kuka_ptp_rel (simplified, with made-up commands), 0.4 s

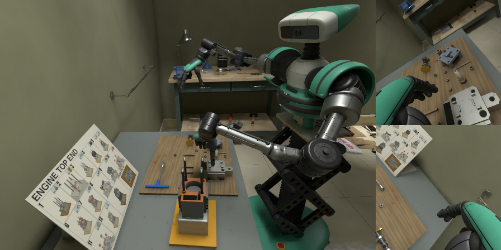R joints 92 68 -66 113 77 -78 35, 508 -245 321, 0 1 -100, 98 17 1, 96, tips 15 -13 123, 23 104 125, 6 106 125, -10 40 66, -22 39 59. L joints 55 40 -42 87 93 -87 -56, 495 148 145, -5 -3 -100, 2 100 -3, 96, tips 15 12 123, 21 -106 124, 4 -107 125, -12 -107 122, -28 -103 103. Torso joints 277. Base. Camera 656 871 646, -10 -89 -44, -99 13 -4

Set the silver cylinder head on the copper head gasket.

R: PTP_REL {A1 0.04, A2 -0.03, A3 0.01, A4 0.08, A5 -0.03, A6 -0.07, A7 0.09}
L: PTP_REL {A1 1.17, A2 -6.31, A3 -4.60, A4 -7.62, A5 -1.96, A6 -3.28, A7 -7.87}
